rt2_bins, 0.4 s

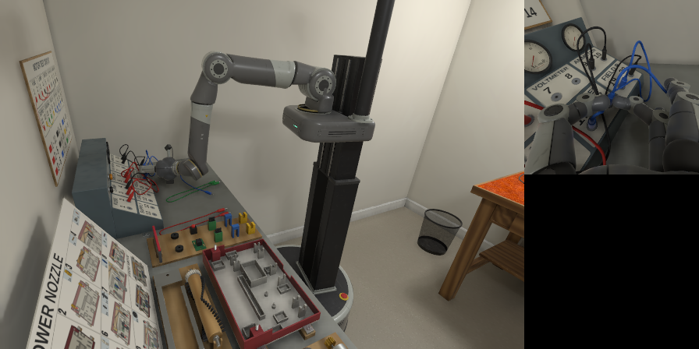R 740 -182 72, 75 -61 -25, -66 -68 -33, 3, tips 0 -15 158, 30 96 176, 0 12 163, -30 95 176. Base. Camera 570 1034 609, -26 -87 -43, -96 26 6

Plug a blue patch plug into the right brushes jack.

0 128 127 129 142 140 135 225 128 112 135 128 145 116 128 153 139 128 141 120 128 128 128
